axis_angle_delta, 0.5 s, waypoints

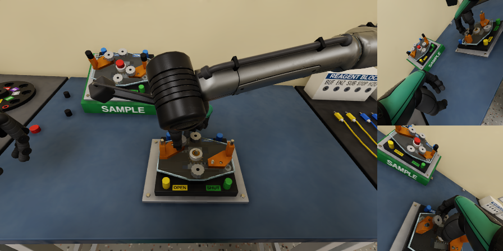R 441 -96 80, 3 -2 -100, 90 -44 3, 22, tips 15 28 124, 24 66 126, 6 64 125, -10 43 56, -22 42 51. L 428 205 109, 0 0 -100, -77 64 0, 21, tips 15 -28 125, 24 -65 126, 6 -64 126, -10 -40 66, -22 -39 60. Base. Head -16 32. Camera 176 -24 380, 69 -23 -69, -26 -96 6

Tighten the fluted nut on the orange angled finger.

right position: 0.0 -0.3 -0.1; rotation: 0.00 0.01 1.00 60.8; gripper: 3.0; thumb: 0.0 -0.3 0.0; index: 0.0 0.4 0.0; middle: 0.0 0.4 0.0; ring: 0.0 0.0 0.1; little: 0.0 0.0 0.0
left position: 0.0 0.0 0.0; rotation: 0.13 -0.09 -0.99 0.5; gripper: 2.1; thumb: 0.0 0.1 0.0; ring: 0.0 0.0 -0.1; little: 0.0 0.0 0.0
base: 0.0 0.0 0.0
head: -0.2 -0.1
